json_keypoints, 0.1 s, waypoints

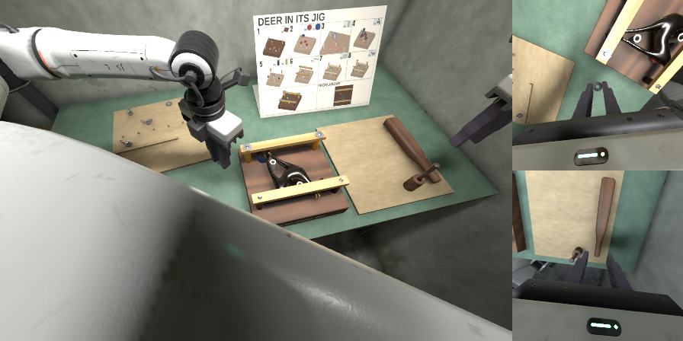R 629 -298 163, 0 -1 -100, 61 -79 0, 44. L 355 232 109, -1 0 -100, -24 -97 0, 23. Base. Head 25 59. Camera 131 29 540, 46 22 -86, 42 -91 0
{"right": {"points": [629.7, -297.0, 282.6, 609.9, -272.5, 162.5, 649.1, -323.0, 162.7]}, "left": {"points": [355.6, 231.2, 229.4, 349.7, 211.1, 109.4, 360.1, 252.5, 109.5]}, "base": [0.0, 0.0, 0.000], "head": [0.436, 1.034]}

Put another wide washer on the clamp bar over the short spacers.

{"right": {"points": [629.8, -296.7, 283.0, 610.0, -272.0, 163.0, 649.2, -322.5, 163.1]}, "left": {"points": [369.5, 170.0, 240.6, 365.6, 160.5, 120.6, 373.3, 179.0, 120.6]}, "base": [0.0, 0.1, 0.000]}
